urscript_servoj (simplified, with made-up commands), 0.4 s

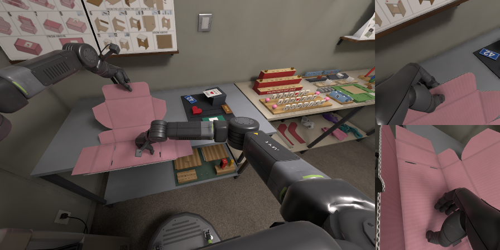R joints 70 11 -89 86 49 -53 33, 474 113 818, 0 0 -100, 64 77 0, 50, tips 15 14 125, 21 79 126, 3 80 126, -12 79 122, -28 82 110. L joints 104 25 -102 52 105 -52 30, 693 144 1050, -7 -35 -93, -100 4 6, 0, tips 16 -38 124, 21 -50 126, 5 -50 123, -12 -48 122, -28 -49 109. Torso joints 289. Base. Head -12 44. Camera 93 -16 1380, 67 -15 -73, -21 -98 1
right: servoj([1.2212, 0.1864, -1.5475, 1.4949, 0.8517, -0.9203, 0.5737])
right: rq_move(122)
right: set_thumb([0.015, 0.014, 0.125])
right: set_index([0.021, 0.079, 0.126])
right: set_middle([0.003, 0.080, 0.126])
right: set_ring([-0.012, 0.079, 0.122])
right: set_little([-0.028, 0.082, 0.110])
left: servoj([1.8151, 0.4422, -1.7795, 0.9159, 1.8304, -0.9114, 0.5276])
left: rq_move(255)
left: set_thumb([0.016, -0.038, 0.124])
left: set_index([0.021, -0.050, 0.126])
left: set_middle([0.005, -0.050, 0.123])
left: set_ring([-0.012, -0.048, 0.122])
left: set_little([-0.028, -0.049, 0.109])
set_torso([0.289])
set_base([0.000, 0.000, 0.0000])
set_head([-0.2085, 0.7765])

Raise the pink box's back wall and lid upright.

right: servoj([1.2128, 0.1862, -1.5535, 1.4891, 0.8466, -0.9153, 0.5737])
right: rq_move(120)
right: set_thumb([0.015, 0.015, 0.125])
right: set_index([0.022, 0.082, 0.126])
right: set_middle([0.005, 0.081, 0.125])
right: set_ring([-0.012, 0.080, 0.121])
left: servoj([1.9083, 0.5856, -1.8262, 1.2369, 1.7150, -0.8842, 0.7521])
left: set_thumb([0.020, -0.075, 0.103])
left: set_index([0.019, -0.027, 0.114])
left: set_middle([0.005, -0.045, 0.120])
left: set_ring([-0.011, -0.042, 0.119])
left: set_little([-0.026, -0.048, 0.109])
set_base([0.000, 0.000, -0.0004])
